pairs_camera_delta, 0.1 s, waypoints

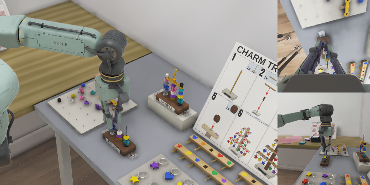R -76 77 1309, -3 80 60, 89 -26 38, 18. Base. Camera 935, 2 -79 -61

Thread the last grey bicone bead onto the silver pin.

position x=+0 y=-1 z=-1 grip=+3 | base forward=+0 left=+0 turn_left=+0.0
